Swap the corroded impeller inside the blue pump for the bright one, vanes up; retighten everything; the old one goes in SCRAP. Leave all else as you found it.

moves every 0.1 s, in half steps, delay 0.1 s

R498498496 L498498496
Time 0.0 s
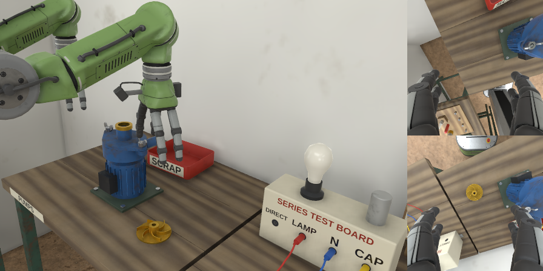C523 R477581435500600500454500589126t518426647i518574647m482574647r482426647e422535382 L405582511500600500546500411126t518574647i518426647m482426647r482574647e355538454

R498492496 L498492496
R498480496e503480501 L498478496e503482503
R498464496e503466501 L499464498e503468503
R498458496e503460501 L498460496e503460503
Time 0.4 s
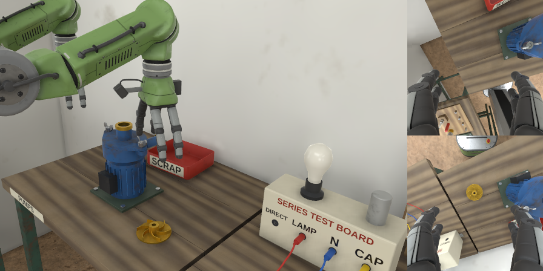C523 R477580435500600500454500589126t518426647i518574647m482574647r482426647e422533382 L405580510500600500546500411126t518574647i518426647m482426647r482574647e355537454

R497470495e503468501 L498470496e503470501
R498484496 L498484496
R498496496
hold
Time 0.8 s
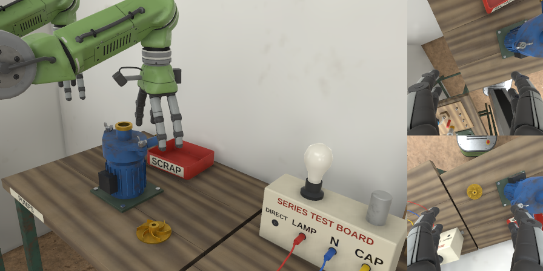C523 R477574435500600500454500589126t518426647i518574647m482574647r482426647e422527382 L404574510500600500546500411126t518574647i518426647m482426647r482574647e355531454

hold
hold
R474498477500470500500t500503500i500497500m500497500r500503500 L503496472500542500500t500497500i500504500m500504500r500496500
R448498456500438500500t500509500i500491500m500491500r500509500 L510498449500582500500t500491500i500509500m500509500r500491500
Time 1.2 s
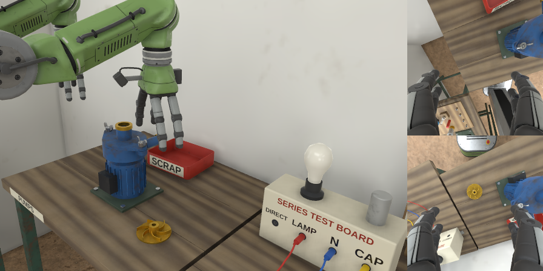C523 R477574435500600500454500589126t518426647i518574647m482574647r482426647e422527382 L405574511500600500546500411126t518574647i518426647m482426647r482574647e355531454

R427502437500416500500t500512500i500488500m500488500r500512500 L512498435502606499500t500488500i500512500m500512500r500488500
R419500430500406500500t500510500i500489500m500489500r500511500 L511496433502610499500t500490500i500511500m500511500r500489500e501526473
R413502428500398500500t500507500i500489500m500489500r500511500 L514496434500614500500t500493500i500511500m500511500r500489500e502528477
R414500430498396501500t500505500i500489500m500489500r500511500 L514500436498614501500t500494500i500511500m500511500r500489500
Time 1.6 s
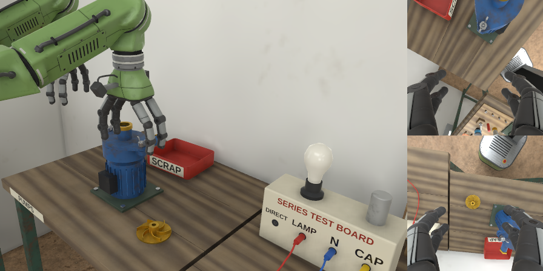C523 R462574423501600501411500546105t518439647i518560647m482560647r482440647e411532372 L407574498500600501472501404105t518561647i518440647m482440647r482560647e354535448

R417502430498396501500t500505500i500489500m500489500r500511500e430512435 L515502438498612501500t500495500i500511500m500511500r500489500
R419502434497400499500t500506500i500489500m500489500r500511500 L515502438500612500500t500494500i500511500m500511500r500489500
R427502442500412496500t500507500i500489500m500489500r500511500 L515500438502612499500t500493500i500511500m500511500r500489500
R440500451504430494500t500508500i500489500m500489500r500511500 L514498436502614499500t500492500i500511500m500511500r500489500
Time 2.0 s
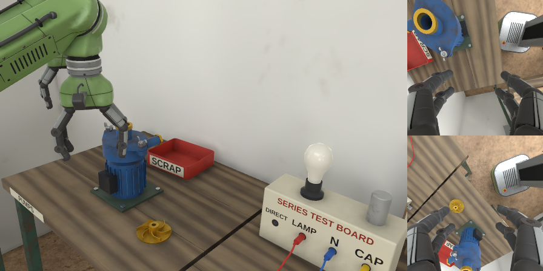C523 R446574409502600502403502478084t518446647i518547647m482547647r482453647e395535357 L411574486501600501411501454084t518554647i518453647m482453647r482547647e354540443

R463502469505460496500t500509500i500489500m500489500r500511500 L513498437502612499500t500491500i500512500m500512500r500488500
Rt500509500i500488500m500488500r500512500 L513498437504612498500t500491500i500512500m500512500r500488500
R499500498498496501500t500509500i500488500m500488500r500512500 L513500437504612498500t500491500i500512500m500512500r500488500
Rt500509500i500487500m500487500r500513500 L515502438504614498500t500491500i500512500m500512500r500488500
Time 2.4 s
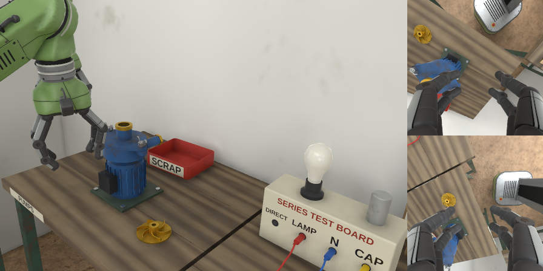C523 R440574404504600505411506455063t518456647i518535647m482535647r482465647e387541350 L414574474502600502402502522062t518544647i518465647m482465647r482535647e352542437

Rt500512499i500487499m500487499r500513499 L515500438504614498500t500488500i500513500m500513500r500487500
Rt500512499i500487499m500487499r500513499 L513500439504612500500t500488500i500513500m500513500r500487500
Rt500512500i500492500m500492500r500508500 L510498436504612500500t500487500i500508500m500508500r500492500
Rt500512500i500495500m500495500r500505500 L512498435504612500500t500487500i500506500m500506500r500494500
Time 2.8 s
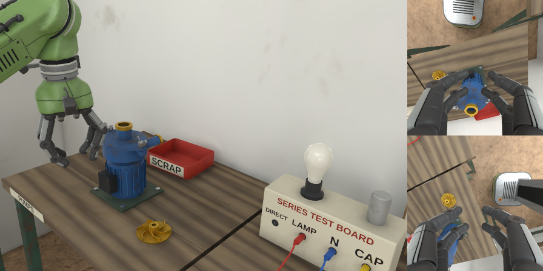C523 R440574405504600504411505454031t518471646i518518646m482518646r482482646e388540350 L418574460505600503457500590031t518528647i518482647m482482647r482518647e350544432

Rt500511500i500496500m500496500r500504500 L513500437504612500500t500487500i500504500m500504500r500496500
Rt500503499i500494498m500494498r500506498 L513500439505614502500t500495498i500510497m500510497r500490497
Rt500514494i500476489m500476489r500524489 L513500439505614502500t500485493i500525488m500525488r500475488
Rt500504500i500499500m500499500r500501500 L513498439505612502500t500496499i500504498m500504498r500496498
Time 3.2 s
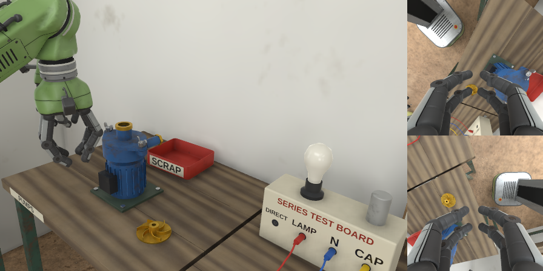C523 R440574404504600504411505454015t518482646i518513646m482513646r482487646e388540350 L420574449506600502525497597012t518516647i518487647m482487647r482512647e349544428

Rt500501502 L512500441504604500500t500489497i500510495m500511495r500489495
Rt500496502i500507504m500503502r500497502 L510498449504592500500t500490496i500509495m500514493r500486493
Rt500511495i500484493m500483492r500517492 L505498469503558501500t500503502i500491504m500493503r500507503
Rt500501500i500503501m500502501r500498501 L501498488t500505502i500490504m500492503r500508503
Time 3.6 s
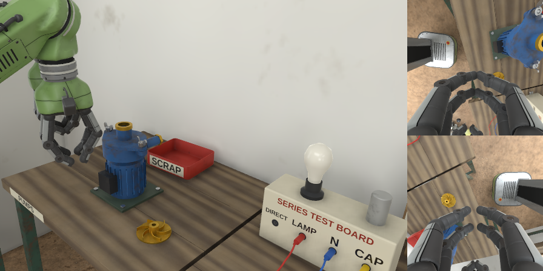C523 R440574404504600504411505454008t518486646i518510646m482510646r482490646e388540350 L424574437506600502587494549000t518508644i518497642m482494644r482506644e350544426

Rm500506502r500494502
Lt500502501
hold
hold
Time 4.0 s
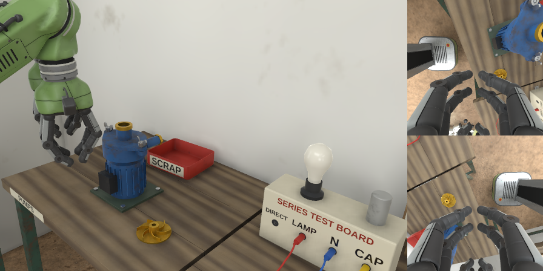C523 R440574404504600504411505454009t518487646i518512646m482512646r482488646e388540350 L424574436506600501589494546010t518513646i518487646m482487647r482513647e351544425

R497498497 L497498497
hold
L497498497
R497500499
hold
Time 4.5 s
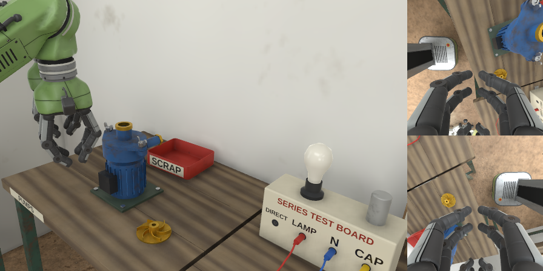C523 R440574404504600504411505454010t518487646i518513647m482513646r482488646e388540350 L424574436506600501589494546010t518513647i518487646m482487647r482513647e351544425

hold
B503499503
B510498511
B521496524
B532494537
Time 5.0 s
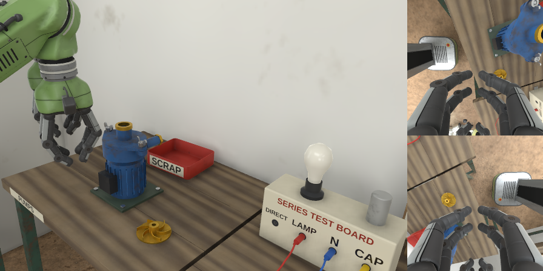C523 R440574405504600504412506453010t518487646i518513647m482513646r482488646e389540351 L424574437506600501588494547010t518513647i518487646m482487647r482513647e352544426

B542493548
B550492556
B555492561
B556491563
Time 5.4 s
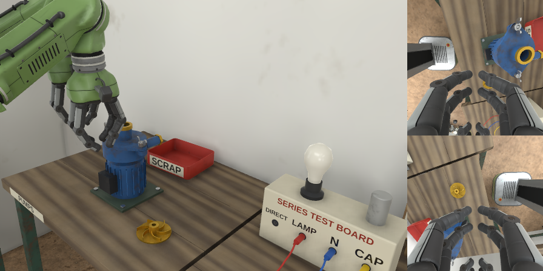C523 R450574424504600505419506442010t518487646i518513647m482513646r482488646e407540364 L430574453506600502581494558010t518513647i518487646m482487647r482513647e359544433

B555492562
B551492558
B544493551
B536494542
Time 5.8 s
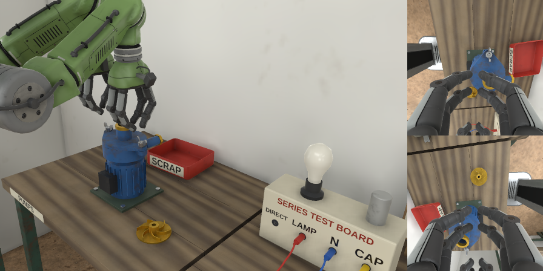C523 R461575452502600505430505429010t518487646i518513647m482513646r482488646e427540384 L436575478505600503570495571010t518513647i518487646m482487647r482513647e369544445

B526495531
B516497518
hold
hold
